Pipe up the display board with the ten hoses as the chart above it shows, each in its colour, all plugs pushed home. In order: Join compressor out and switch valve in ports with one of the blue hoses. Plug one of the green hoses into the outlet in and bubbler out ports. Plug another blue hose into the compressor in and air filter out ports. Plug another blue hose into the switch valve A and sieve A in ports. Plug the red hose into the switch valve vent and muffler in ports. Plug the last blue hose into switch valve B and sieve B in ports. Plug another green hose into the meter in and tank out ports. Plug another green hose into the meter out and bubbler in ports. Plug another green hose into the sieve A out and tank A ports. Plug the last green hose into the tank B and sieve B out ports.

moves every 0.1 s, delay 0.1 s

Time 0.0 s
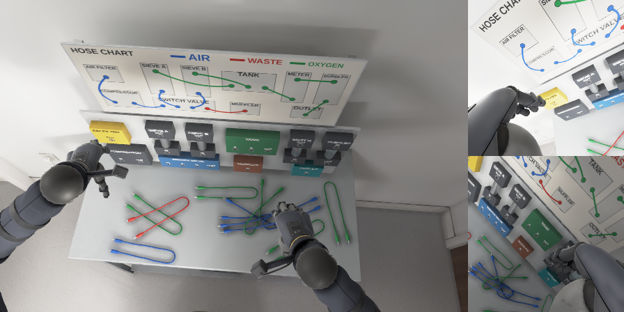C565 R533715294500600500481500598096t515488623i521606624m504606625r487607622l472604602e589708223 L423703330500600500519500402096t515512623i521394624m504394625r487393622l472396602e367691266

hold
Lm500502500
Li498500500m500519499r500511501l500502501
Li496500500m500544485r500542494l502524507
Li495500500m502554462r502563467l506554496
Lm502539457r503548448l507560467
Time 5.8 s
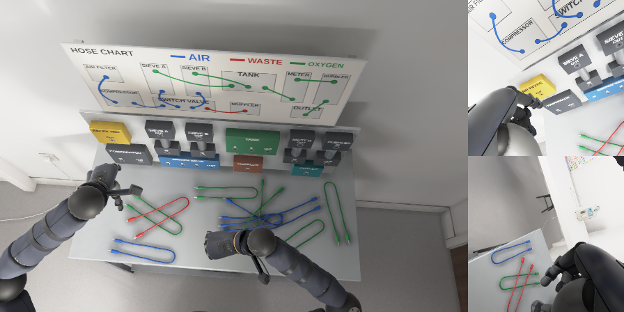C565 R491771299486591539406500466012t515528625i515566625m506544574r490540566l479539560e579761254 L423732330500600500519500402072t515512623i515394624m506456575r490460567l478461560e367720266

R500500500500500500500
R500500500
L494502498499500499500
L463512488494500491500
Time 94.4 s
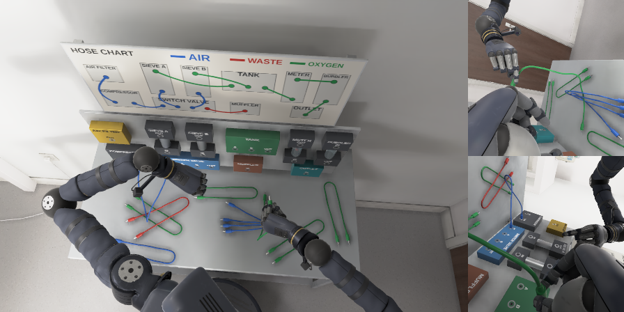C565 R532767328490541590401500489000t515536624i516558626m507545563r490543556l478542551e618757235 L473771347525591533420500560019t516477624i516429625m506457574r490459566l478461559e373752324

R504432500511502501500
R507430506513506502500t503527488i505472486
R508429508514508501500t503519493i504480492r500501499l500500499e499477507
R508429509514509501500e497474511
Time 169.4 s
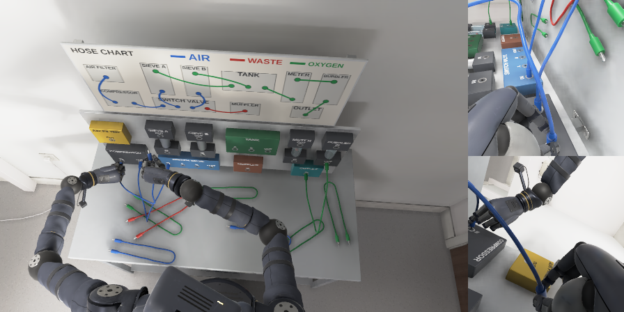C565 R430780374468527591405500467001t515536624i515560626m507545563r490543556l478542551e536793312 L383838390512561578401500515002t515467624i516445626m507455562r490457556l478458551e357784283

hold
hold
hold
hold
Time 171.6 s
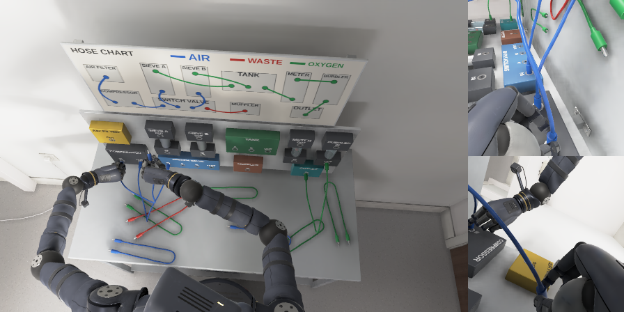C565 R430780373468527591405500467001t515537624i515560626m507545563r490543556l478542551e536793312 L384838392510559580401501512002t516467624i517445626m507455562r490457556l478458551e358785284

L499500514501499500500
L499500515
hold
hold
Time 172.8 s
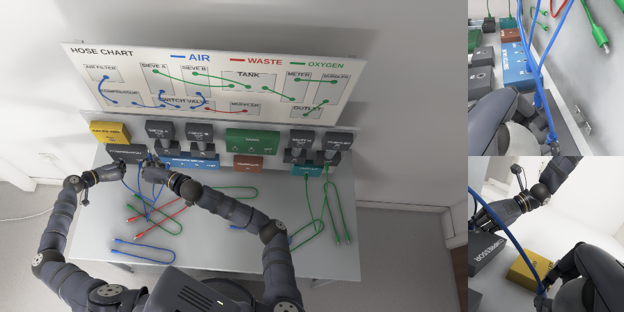C565 R430780374469527591405500467001t515537624i515560626m507545563r490543556l478542551e536793312 L384838392510559580401501512002t516467624i516445626m507455562r490457556l478458551e358786284

hold
hold
hold
hold
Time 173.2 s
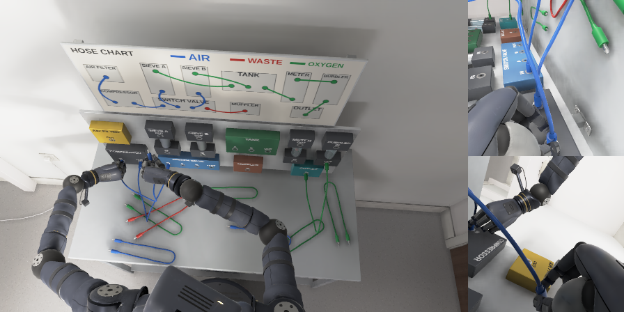C565 R430780374469527591405500467001t515536625i515560626m507545563r490543556l478542551e536793312 L384838392510559580401501512002t516467624i516445626m507455562r490457556l478458551e358786284

R501499500 L501499500
hold
hold
hold
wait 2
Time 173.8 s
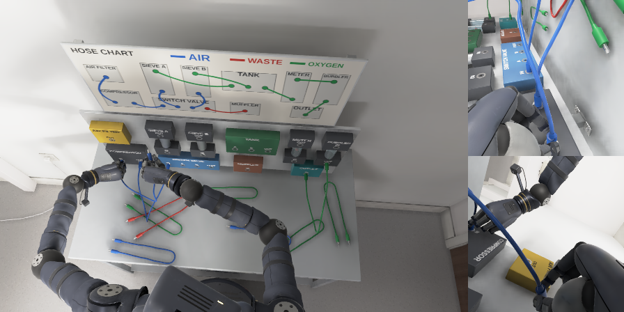C565 R430780374468527591405500467001t515536625i515560626m507545563r490543556l478542551e536793312 L384838392510559580401501512002t516467624i516445626m507455562r490457556l478458551e358786284

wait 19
Li506528485
Lt502485495i503514494
Lt500501500i500499500
Lt500502500
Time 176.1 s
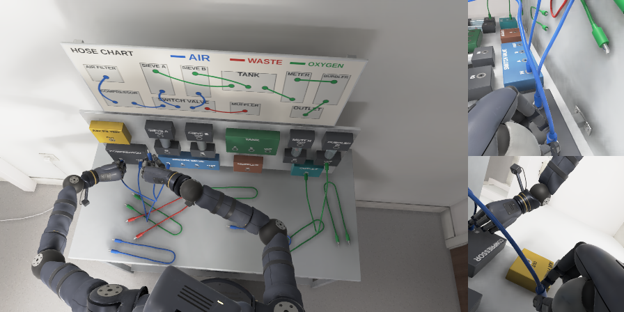C565 R430780374468527591405500467001t515536625i515559626m507545563r490543556l478542551e536793312 L384838392510559580401501512004t516468624i517444626m507455562r490457556l478458551e358785284

Lt500503500i499498500
Lt500503500i499497500
Lt500507500i499489499m500501503r500502502l500501502
Lt499509500i499487499m500501504r500501504l500501503
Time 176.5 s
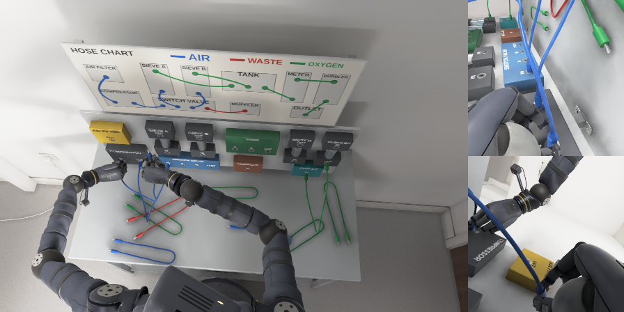C565 R430780374468527591405500467001t515536625i515559626m507545563r490543556l478542551e536793312 L384838392510559580401501512011t516473624i516439626m507455563r490458556l478459551e358785284

Lt499504500i499490500m500501508r500503504l501503504
Lm500500505r500501505l501501505
Li500499500m500500506r500500504
Lm500501504r500500504l501500503
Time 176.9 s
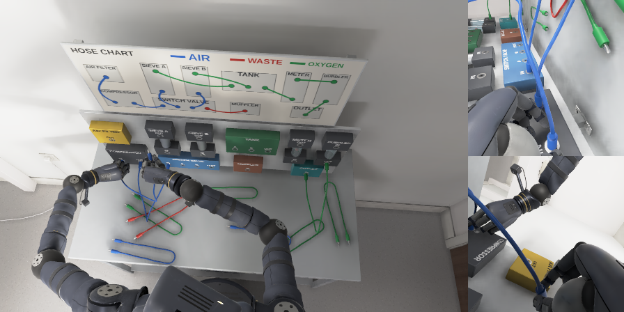C565 R430780374468527591405500467001t515536625i515559626m507545563r490543556l478542551e536793312 L384838392510559580401501512020t515477624i515429625m507456571r490459563l478461557e358786284

hold
L500498499m499500502r500500502l500500502
L500495497e495494498
L499489494r500500501l500500501e491490494
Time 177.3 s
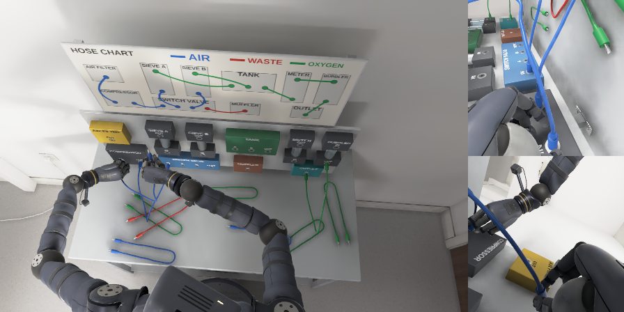C565 R430780374468527591405500467001t515536625i515559626m507545563r490543556l478542551e536793312 L384837392510559580401501512019t515477624i515429625m506457574r490460565l478461559e357784284

L498482491e488486491
L497475487
L496468483499501500500
L500463477498501500500
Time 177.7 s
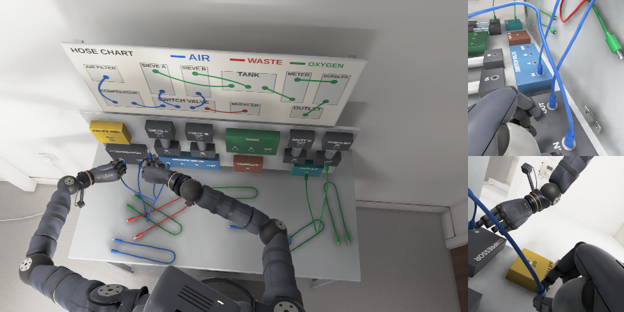C565 R430780374468527591405500467001t515536625i515559626m507545563r490543556l478542551e536793312 L383829388510559580401500512019t515477624i515429625m506457574r490460566l478461560e353779280

L507459472496501501500
Rt501516494 L518458468493502501500
L529458465491503501500
L537459463489503501500
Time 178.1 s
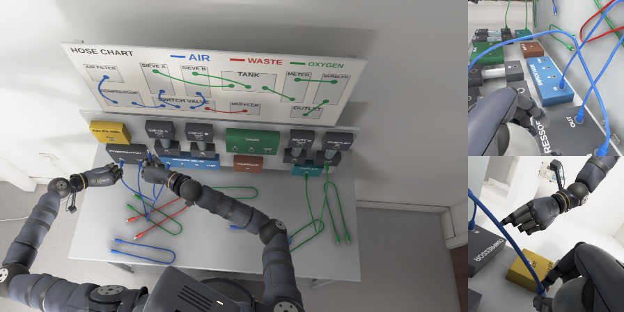C565 R430780374468527591405500467001t515537624i515560626m507545563r490543556l478542551e536793312 L390809373511567574401500515019t515477624i515429625m506457574r490460566l478461560e344760269

L541458462488503502500
L542458462488504502500
L542458462488504502500
L542459462487503502500
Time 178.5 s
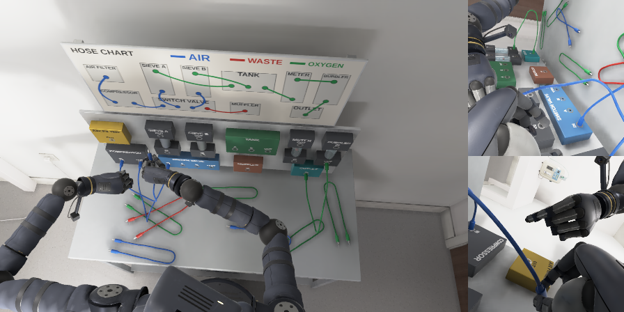C565 R430780374469527591405500467001t515537624i515560626m507545563r490543556l478542551e536793312 L408792356512579560402500519019t515477624i515429625m506457574r490460566l478461560e342750265

L542459462487503502500
L539462466489503502500
L534466470490503502500e508514528
L526474477492502501500
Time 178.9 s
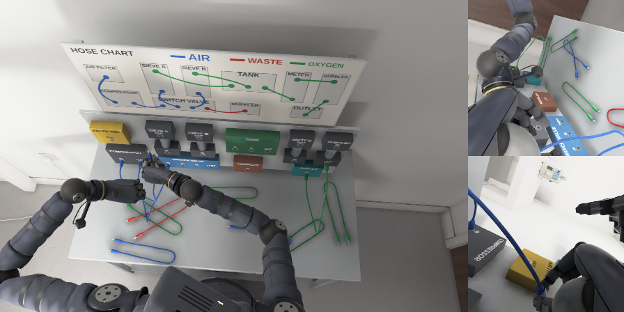C565 R430780374469527591405500467001t515537624i515560626m507545563r490543556l478542551e536794312 L424776340510588546403499523019t515477624i515429625m506457574r490460566l478461560e344755273

R500500500 L518482484494501501500
L510490491
L504496497499501500500
hold
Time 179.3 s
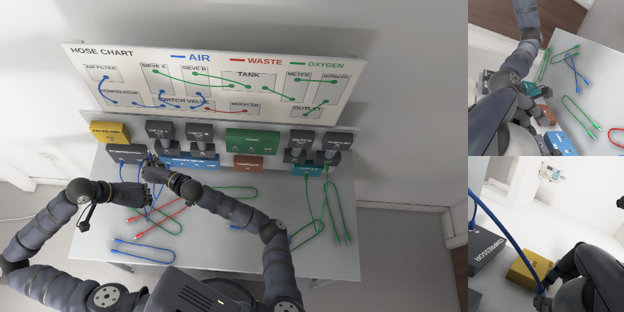C565 R430780374468527591405500467001t515537624i515560626m507545563r490543556l478542551e536794312 L429771336510590541403499524019t515477624i515429625m506457574r490460566l478461560e346757279

hold
hold
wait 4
R501500500 B500500501
R502500501 L499500499 B500500503
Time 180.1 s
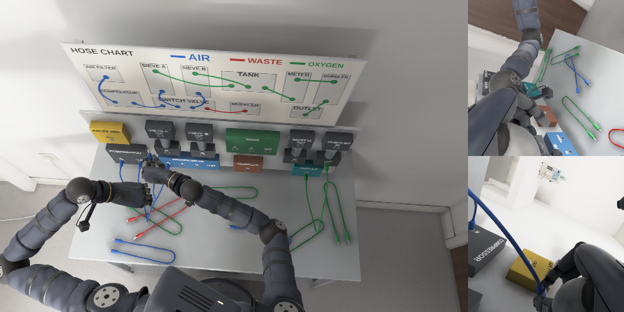C565 R430780374468527591405500467001t515537624i515560626m507545563r490543556l478542551e536794312 L429771336510590541403500525019t515477624i515429625m506457574r490460566l478461560e346757279

L499500499500499500500 B500500504
R502499500 L498500498 B500500506
R504500501500501500500 B500500507
R505500501 L498500499 B500500508
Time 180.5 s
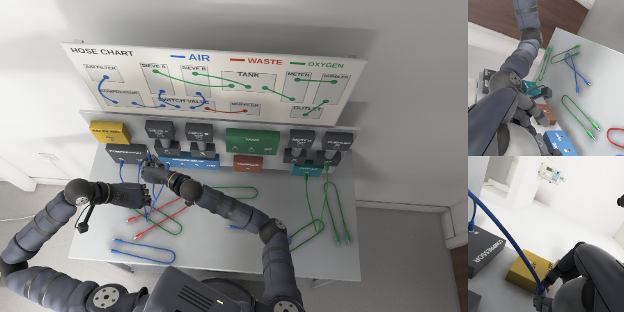C565 R429780374467527591406500466001t515537624i515560626m507545563r490543556l478542551e536794313 L427771335509591541403500522019t515477624i515429625m506457574r490460566l478461560e345756275

R506500502500501500500 L498500499500499500500 B500500509
R508499503500502500500 L498500499 B500500511
R509500503 L498500499 B500500512
R510500503500502500500 L497500498 B500500513
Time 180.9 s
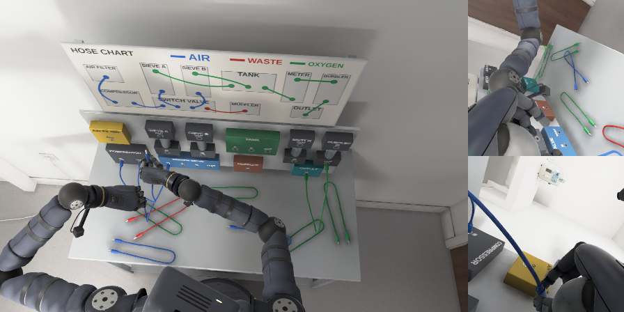C565 R428780373467527590406500466001t515537624i515560626m507545563r490543556l478542551e535794315 L423771333508590542402500519019t515477624i515429625m506457574r490460566l478461560e343755269

R512500504500503500500 L498499498500499500500 B500500515
R513500504500503500500 L498499499 B500500516
R514500504500503500500 L498500499 B500500517
R515500505500503500500 B500500517
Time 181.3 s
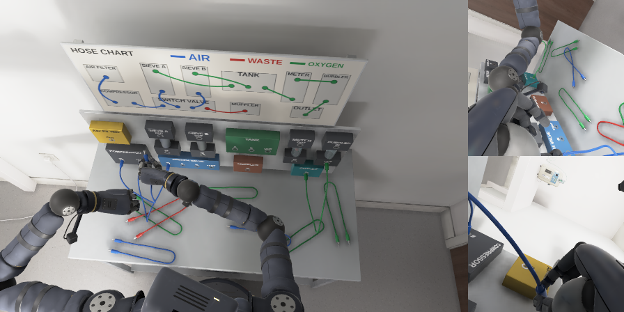C565 R427780373466527590406500465001t515537624i515560626m507545563r490543556l478542551e535795316 L418771330506590542401500514019t515477624i515429625m506457574r490460566l478461560e341754261

R516499506500503500500 L499500499500499500500 B500500518
R517499506500503500500 L499499499 B500500520
R518500506500504500500 L499499498 B500500521
R518500506500504499500 L499500498 B500500521
